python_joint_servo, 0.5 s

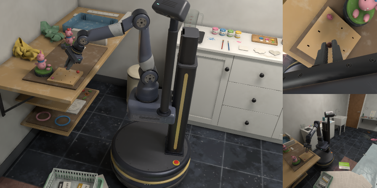R joints -14 15 88 -6 49 -31, 541 103 101, 47 3 -88, 66 -67 33, 13. Torso joints 292. Base. Camera -21 1722 1095, 6 -82 -57, -99 -10 5
arm.servo_j([-0.246, 0.270, 1.535, -0.108, 0.856, -0.544])
arm.gripper.move(0.013)
torso.move(0.292)
base.move(0.000, 0.000, 0.000)

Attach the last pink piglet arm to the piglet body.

arm.servo_j([-0.299, 0.337, 1.449, -0.281, 0.876, -0.730])
arm.gripper.move(0.010)
